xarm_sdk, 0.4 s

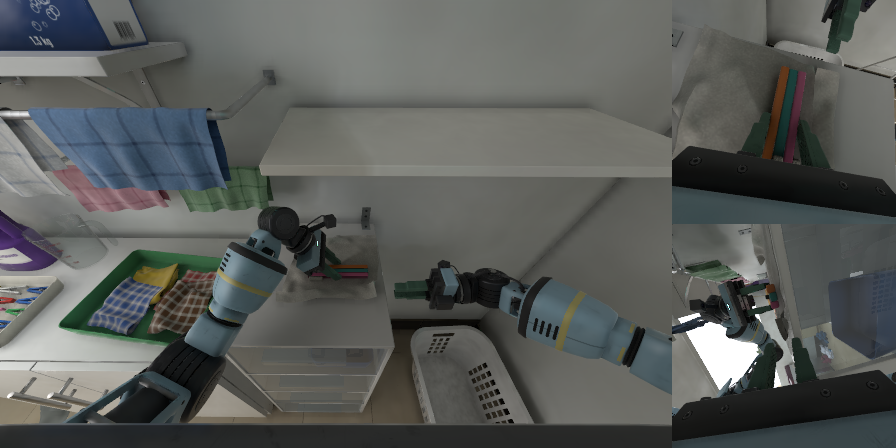R 445 -157 900, 5 99 -14, 0 -14 -99, 22. L 506 0 906, 0 -59 -80, -100 0 -1, 36. Base. Head 0 43. Camera 151 0 1398, 73 0 -68, 0 -100 0
right.set_servo_cartesian([444.7, -156.8, 899.8, -98.3, -0.1, -2.6])
right.set_gripper_position(171)
left.set_servo_cartesian([506.4, 0.4, 906.0, -179.6, -36.4, -90.2])
left.set_gripper_position(281)
base.move(0.0, 0.0, 0.0)
head.move(0.0, 42.9)

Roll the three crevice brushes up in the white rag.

right.set_servo_cartesian([444.9, -157.0, 899.8, -98.3, -0.1, -2.6])
left.set_servo_cartesian([497.6, 13.9, 905.9, -179.7, -36.4, -90.2])
left.set_gripper_position(206)
base.move(0.1, 0.0, 0.0)
head.move(-0.1, 42.9)
